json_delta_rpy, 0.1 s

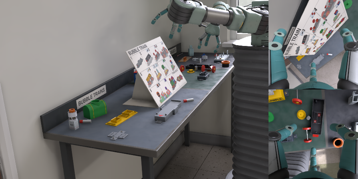R 508 -180 151, 33 5 -94, -39 -90 -18, 97, tips 0 -56 147, 49 28 147, -49 29 147. L 458 301 332, 46 9 -89, -16 -97 -19, 142, tips 0 82 147, 71 -41 147, -71 -41 147. Base. Camera -551 1746 566, 63 -72 -29, -77 -64 -7

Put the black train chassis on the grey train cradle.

{"right": {"position": {"x": 17.3, "y": -5.1, "z": -10.2}, "rotation": {"roll": -2.2, "pitch": 1.4, "yaw": 5.5}, "grip": 0.69}}
